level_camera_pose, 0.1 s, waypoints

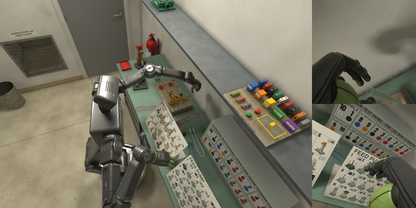R 66 909 292, -1 100 0, 99 1 17, 96, tips 15 -12 123, 21 106 124, 4 106 125, -13 107 122, -28 104 102. L 379 1045 942, 0 100 1, -89 1 -45, 28, tips 15 -25 124, 24 -68 126, 6 -68 125, -10 -40 66, -22 -39 60. Base. Camera 2114, 3 80 60, 100 -4 0
R516727323499600500599501517096t500500500i500500500m500500500r500500500l500500500 L595761485500600501411501455028t500500500i500500500m500500500r500500500l500500500 B500500500

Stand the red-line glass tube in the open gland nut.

R517727323500600500599500516096 L595766485500600501411501455027r500500499
